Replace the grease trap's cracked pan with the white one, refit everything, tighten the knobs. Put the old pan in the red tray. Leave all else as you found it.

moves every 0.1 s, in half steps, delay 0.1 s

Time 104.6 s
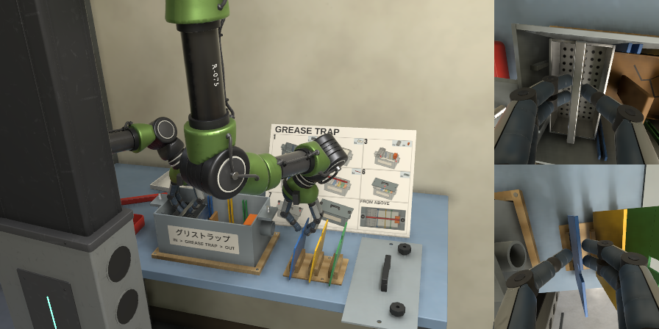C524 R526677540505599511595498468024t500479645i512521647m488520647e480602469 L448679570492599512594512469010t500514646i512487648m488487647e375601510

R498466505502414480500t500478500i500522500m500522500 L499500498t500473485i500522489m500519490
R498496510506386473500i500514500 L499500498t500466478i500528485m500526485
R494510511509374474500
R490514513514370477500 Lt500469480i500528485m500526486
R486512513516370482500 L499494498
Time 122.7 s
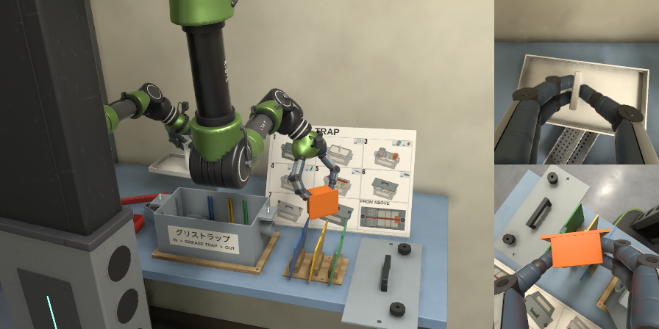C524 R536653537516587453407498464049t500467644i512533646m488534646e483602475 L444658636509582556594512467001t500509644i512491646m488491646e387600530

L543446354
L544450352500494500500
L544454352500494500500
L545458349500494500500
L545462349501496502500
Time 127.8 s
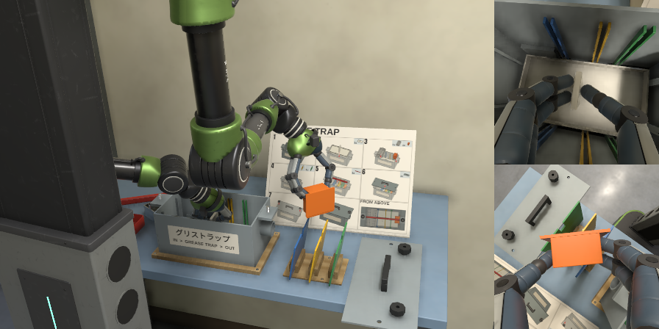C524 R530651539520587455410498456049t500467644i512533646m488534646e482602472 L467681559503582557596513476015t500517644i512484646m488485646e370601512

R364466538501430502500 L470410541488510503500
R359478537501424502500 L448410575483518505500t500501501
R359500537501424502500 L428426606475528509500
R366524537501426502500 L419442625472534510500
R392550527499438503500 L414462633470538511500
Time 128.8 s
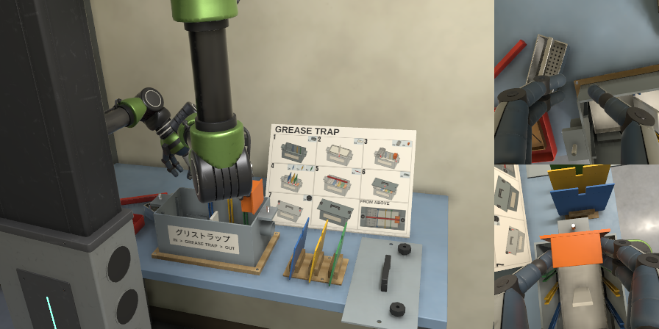C524 R491656552545587481466497406049t500467644i512533646m488534646e484601463 L440664600506597525578511438027t500523646i512478646m488479646e385601523

L438582588481524517500
L463588551488516512500
L482566519
L495536502498504505500
L499512498
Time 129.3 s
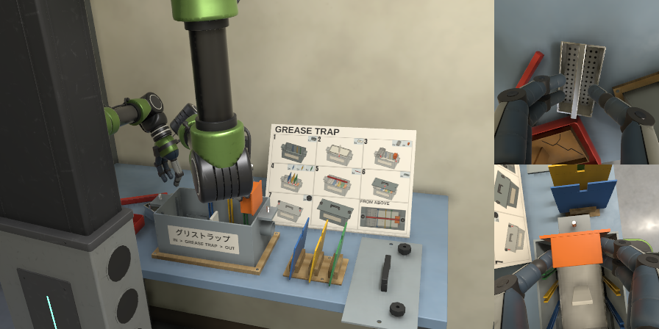C524 R491656552545588482467497406049t500467644i512533646m488534646e484601462 L430679614500599514567510427027t500523646i512478646m488479646e390597541

hold
hold
hold
hold
R503500501 L499498498
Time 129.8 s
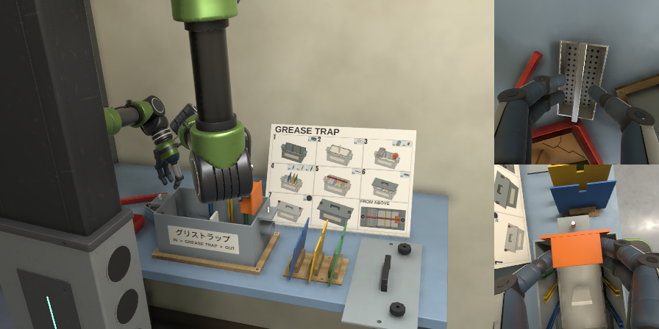C524 R491656552545588482466497406049t500467644i512533646m488534646e484601462 L430680614499599514566511426027t500523646i512478646m488479646e391597542

R504506500499500498500
R506524499
R504542498
R502548499
R499544498
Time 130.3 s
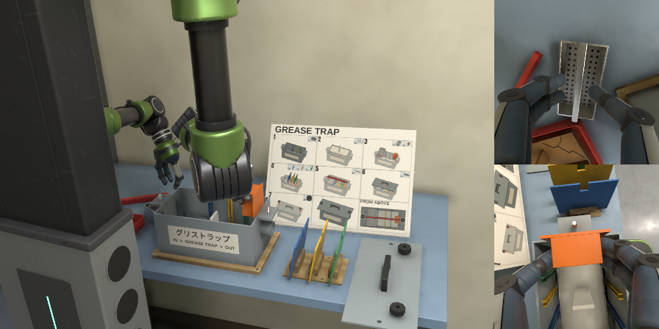C524 R492661552545587481466497406049t500467644i512533646m488534646e484601463 L430680614499599514567511426027t500523646i512478646m488479646e391597542

R499528498
hold
R499504498
hold
hold
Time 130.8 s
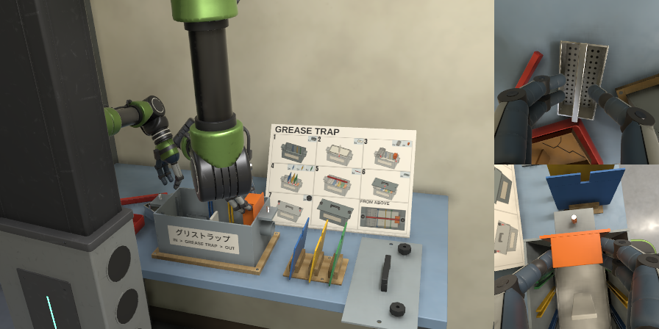C524 R492666552545587481466497406049t500467644i512533646m488534646e483601464 L430680614499599514567511426027t500523646i512478646m488479646e391597542

hold
R499524498
R499548498
R499570498
R499574498
R499564498
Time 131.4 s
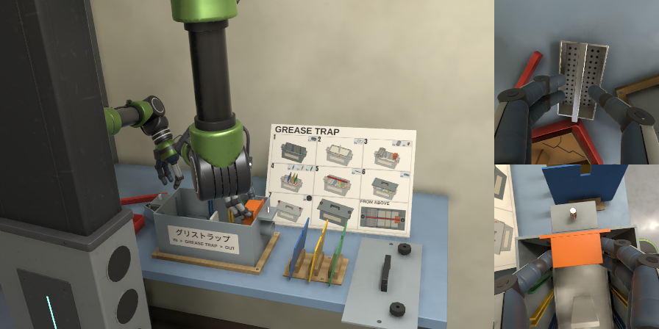C524 R492674552546587481466497406049t500467644i512533646m488534646e483602466 L430680614499599514567511426027t500523646i512478646m488479646e391597542

R499546498t500533489
R499526498
hold
hold
hold
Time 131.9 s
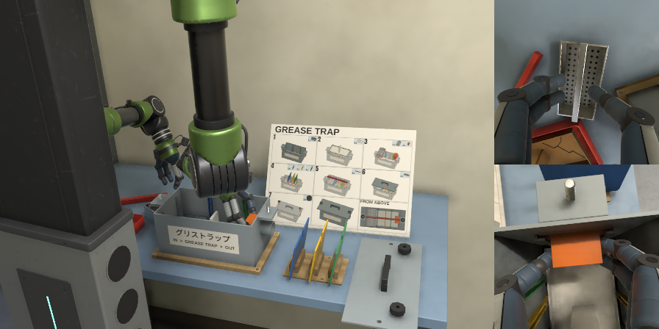C524 R492681552546587481466497406049t500467645i512533646m488533646e482602468 L430680614499599514567511426027t500523646i512478646m488479646e391597542

Rt500526493i500477494m500477494 L499526498t500496500i500504500m500504500
Rt500509499i500492499m500492499 L499550498502500499500t500495500
R499498498t500499500i500501500m500501500 L499562498t500495500i500504500m500504500
Rt500498500i500502500m500502500 L499558498t500495500i500504500m500504500
Rt500497500i500503500m500503500 L499538498t500495500i500504500m500504500
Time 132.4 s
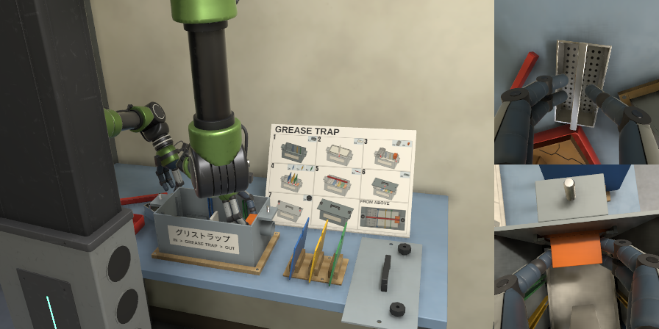C524 R492681552546587481466497406052t500465645i512534646m488534647e482602468 L430687614499599514567511426020t500518646i512482646m488482646e391596544

R501490497t500497500i500504500m500504500 Lt500495500i500504500m500504500
R501454497t500493500i500507500m500507500 Lt500495500i500504500m500504500
R502416499501504502500i500505500m500505500 Lt500501500i500504500m500504500
R513394501498532505500 Li500505500m500505500
R527396501496564511500 Lt500487494i500509496m500509496
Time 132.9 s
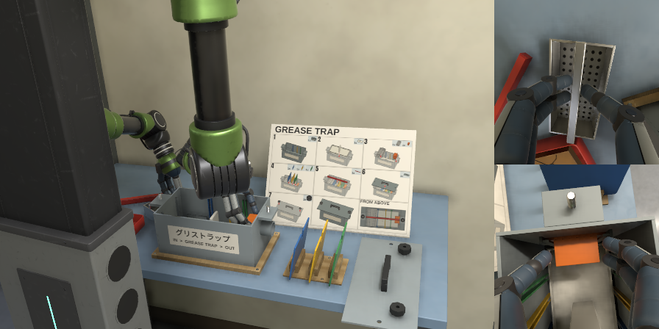C524 R492673552545587481465498406066t500458645i512541646m488541647e483602466 L430691614499599515567511426010t500514646i512487647m488487647e392595547

R543426503496598515500 Lt500473486i500517492m500517492
R552460504497618519500t500500501 Lt500464477i500523487m500523487
R558486503498632520500 Lt500467479m500524487
R561500500502636521500 L502494499t500469480i500525487
R562508497506638519500 L501474497m500525487
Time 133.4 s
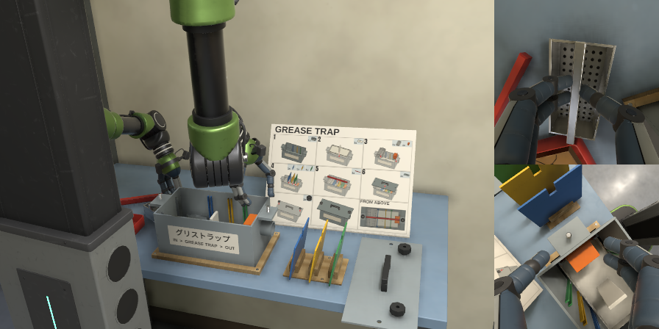C524 R500662552510591459413488453067t500457646i512542646m488542647e482601482 L430692615499599514567511426005t500511644i512488646m488488646e392595547

R561514495510638518500 L500448496
R558518492513638514500 L500410496
R554522489516638511500 L503376492500498500500
R551526487516638506500 L514354481498490501500
R546530484516638502500 L527346462498482501500
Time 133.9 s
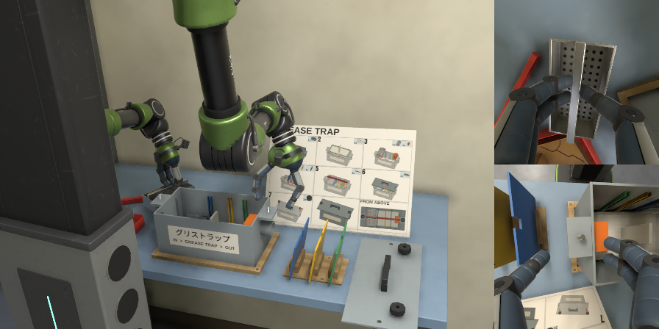C524 R511666552465592482414476545067t500457646i512542646m488542647e488600488 L431676614499599515567511427005t500511644i512488646m488488646e390598539

R540532482514638496500 L542360431496470502500
R536532482512638493500 L554380404496460502500
R532530479507638491500 L557412377496454500500
R528526479501638488500 L556442358496452500500
R525520478495638489500 L550474345497454497500
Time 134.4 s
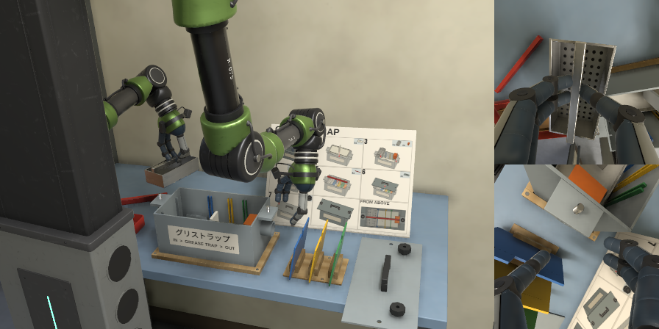C524 R518672550469593522479471593067t500457646i512542646m488542647e488601481 L439653601495599513581511442005t500511644i512488646m488488646e387601527

R521512478489638494500 L543498348497456497500
R518504477484636498500 L531526375498466496500
R516496476481636506500 L520546411499476498500t500470481i500525486m500525486
R516486476480636513500 L511544450499486498500
R515478474481634521500
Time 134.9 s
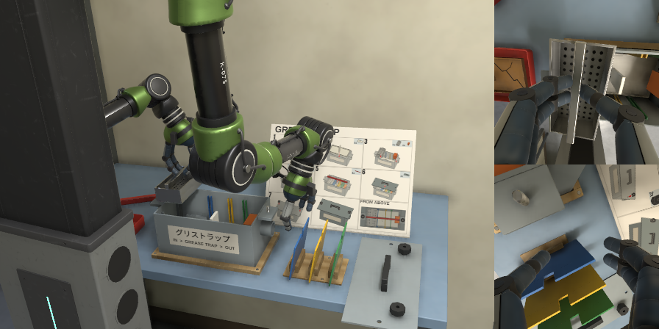C524 R524674546504596528573478565067t500457646i512542646m488542647e484602473 L447654572493599510594510467005t500511644i512488646m488488646e375601509

R513474470483632527500
R511474469489628531500
R510492472495612528500
R506510478500590524500
R503516486500556515500
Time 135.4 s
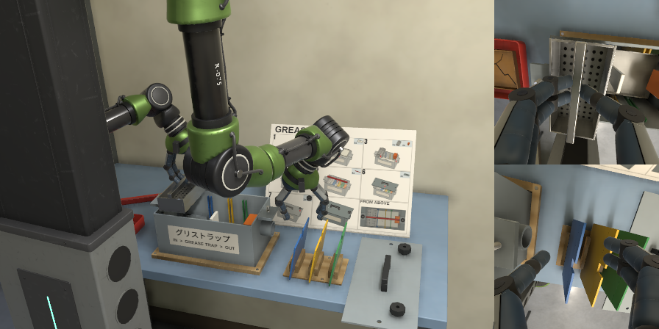C524 R527671540504599514599499484067t500457646i512542646m488542647e481602469 L448657570493599509595510469005t500511644i512488646m488488646e374601509

R501512493
hold
R499502498500502500500
hold
R498498496
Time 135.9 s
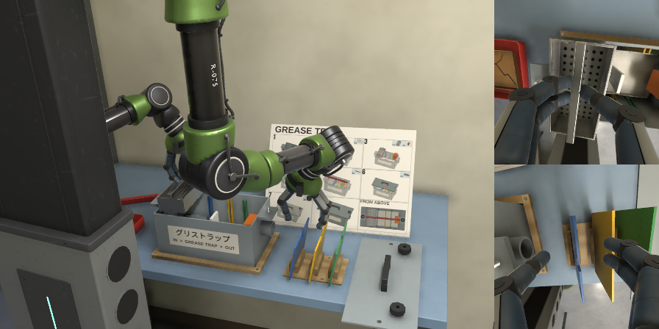C524 R527673539501599514594503467067t500457646i512542646m488542647e480602469 L448657570493599509595510469005t500511644i512488646m488488646e375601509

hold
L498498496t500470482m500526486
R499496498 L498498496
hold
hold
